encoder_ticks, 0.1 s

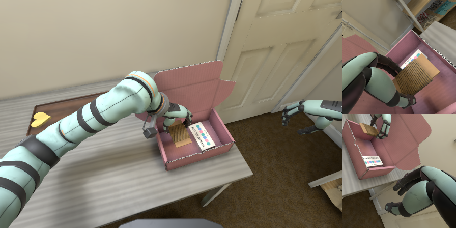R joints 6 64 24 128 119 -98 17, 386 -327 981, 6 6 -100, 70 71 8, 26, tips 13 20 105, 18 58 105, 4 59 105. L joints 57 29 -42 115 86 -98 38, 427 -21 913, -1 1 -100, -39 92 1, 50, tips 12 -8 105, 18 -70 105, 3 -72 105. Torso joints 217. Base. Head 0 43. Camera 156 -2 1332, 61 0 -79, 0 -100 0
2122,2773,2325,3506,3405,937,2241,26,13,20,105,18,58,105,4,59,105,2700,2377,1570,3352,3028,937,2486,50,12,-8,105,18,-70,105,3,-72,105,217,0,0,2048,2047,2539

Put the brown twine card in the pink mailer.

2122,2773,2324,3508,3404,938,2242,26,13,20,105,18,59,105,4,59,105,2702,2358,1566,3332,3008,948,2475,36,13,-22,104,17,-61,104,3,-66,104,217,0,0,2048,2046,2539
